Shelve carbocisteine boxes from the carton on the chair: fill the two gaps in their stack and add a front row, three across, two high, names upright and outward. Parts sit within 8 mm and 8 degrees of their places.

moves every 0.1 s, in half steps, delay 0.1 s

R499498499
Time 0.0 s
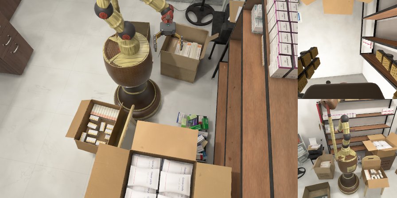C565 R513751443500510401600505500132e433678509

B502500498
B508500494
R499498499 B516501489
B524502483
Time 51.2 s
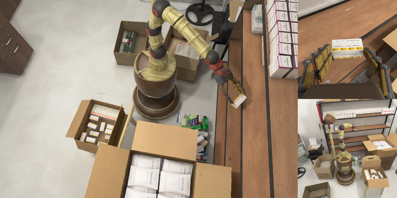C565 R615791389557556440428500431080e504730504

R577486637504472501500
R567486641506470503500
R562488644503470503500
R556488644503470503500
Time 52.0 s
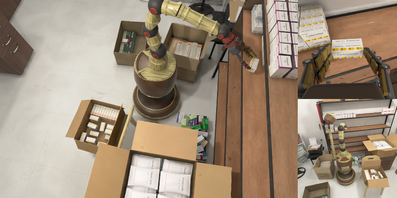C565 R643787447573560467460499409080e497730509

R546478640501470493500
R541478619501474490500
R529482588501480490500
R518488553501488493500
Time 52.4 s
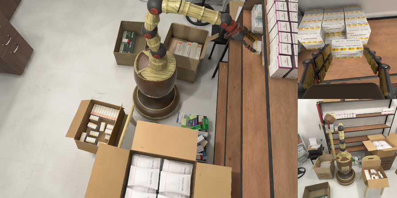C565 R653783475580558482478500403080e496730509

R506492522501494496500
hold
hold
hold
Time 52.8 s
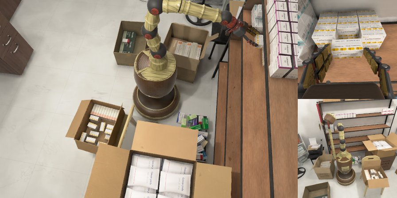C565 R656782483582555487483501401080e496730509

hold
R497498497
R494498494
hold
R494496497
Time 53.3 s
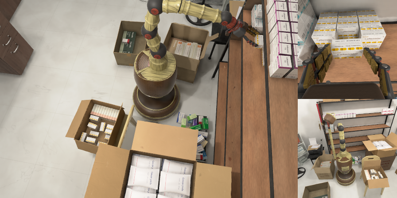C565 R655782482582555487483501401080e496730509

hold
hold
R500498497
R515506495500504503500
R534514493499508507500
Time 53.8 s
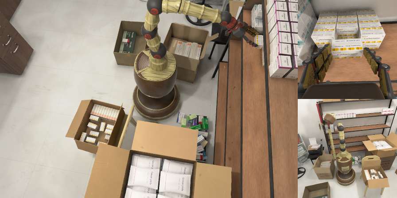C565 R655782482582555487483501401080e496730509

R552520492499510507500
R556520490499508507500e572512491
R549512492499506504500
R537502491
